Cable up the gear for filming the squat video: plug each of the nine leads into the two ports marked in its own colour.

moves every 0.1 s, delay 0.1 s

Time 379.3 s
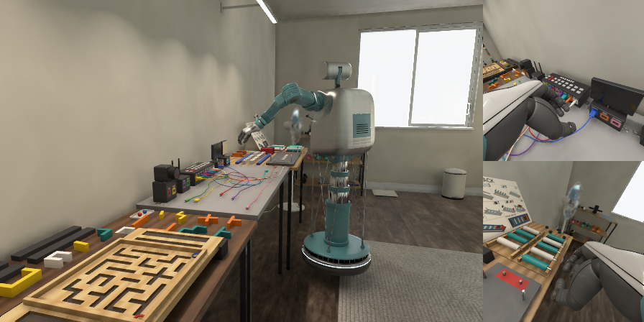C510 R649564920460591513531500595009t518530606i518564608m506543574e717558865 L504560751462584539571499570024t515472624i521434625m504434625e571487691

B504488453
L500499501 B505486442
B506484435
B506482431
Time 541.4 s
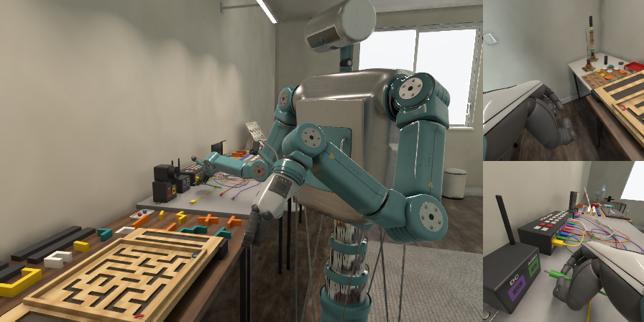C510 R447603638445582517530500595000t518535607i519555609m507545562e526567563 L506563380458591508518500598009t517471606i517435608m507456574e593560401

R490500502
R492500502
R493500502
R494500502
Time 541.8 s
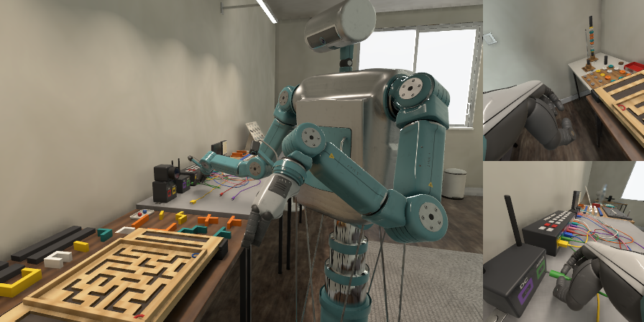C510 R444603639446582517530501595000t518535607i519555609m507545562e523565564 L506563380458591508518500598009t517471606i517435608m507456574e593560401

R495500502
R495500501
R495500501
R496500501
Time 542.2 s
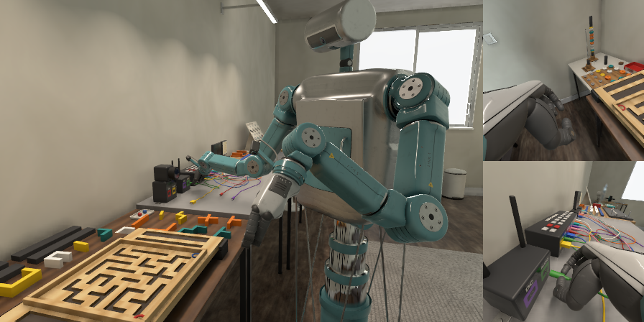C510 R443603640446582517530501595000t518535607i518555609m507545562e521563565 L506563380458591508518500598009t517471606i517435608m507456574e593560401

R496500500
R496499500
hold
hold
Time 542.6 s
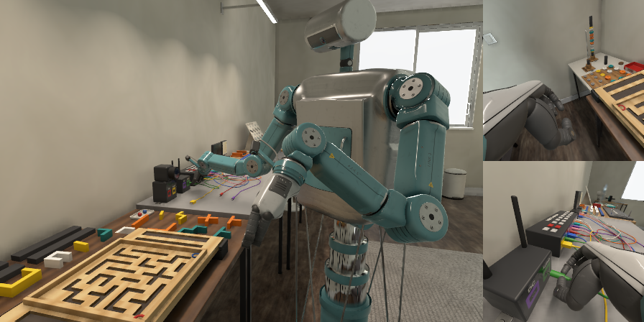C510 R442603640445582517530501595000t517535607i518555609m507545562e520563566 L506563380458591508518500598009t517471606i517435608m507456574e593560401

hold
hold
hold
hold
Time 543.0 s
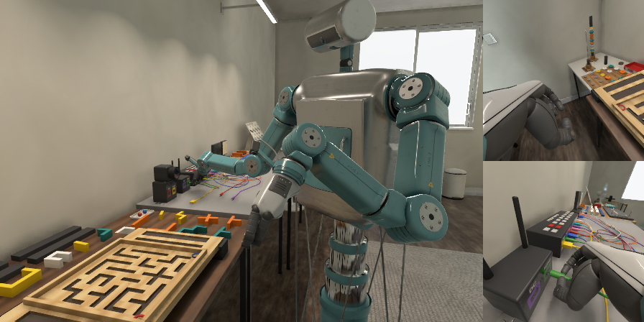C510 R441603640445582517530501595000t517535607i518555609m507545562e520563566 L506563380458591508518500598009t517471606i517435608m507456574e593560401

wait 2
R499500500501501501500t504526481i506475479
R498499501501502502500t504527480i507474478
R496499501501502502500
R495498501
